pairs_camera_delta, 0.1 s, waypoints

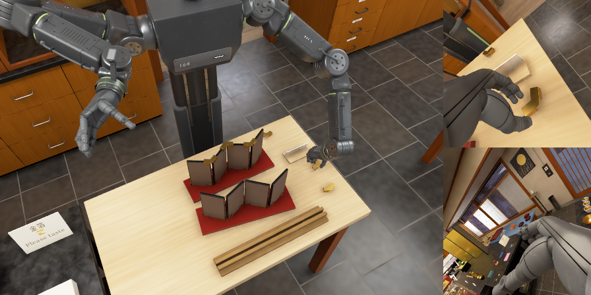R -228 -22 702, 55 73 -41, -84 49 -25, 81, tips 13 -10 103, 18 89 104, 3 90 105, -11 90 102, -24 88 86. L 388 63 1418, 11 68 73, 62 52 -58, 30, tips 13 -18 105, 20 -61 105, 6 -60 106, -8 -34 56, -18 -33 50. Base. Camera 2011, -4 -59 -80

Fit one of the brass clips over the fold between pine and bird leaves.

R: position x=+0 y=+0 z=+0 rotation rx=-0.1 ry=+0.0 rz=+0.0 | L: position x=+1 y=+1 z=+2 rotation rx=-0.2 ry=-0.2 rz=-0.6 grip=+1 thumb thumb_x=+0 thumb_y=+0 thumb_z=+0 middle middle_x=+0 middle_y=+0 middle_z=+0 ring ring_x=+0 ring_y=+0 ring_z=-1 little little_x=+1 little_y=+0 little_z=-1 | base forward=+1 left=+0 turn_left=+0.0
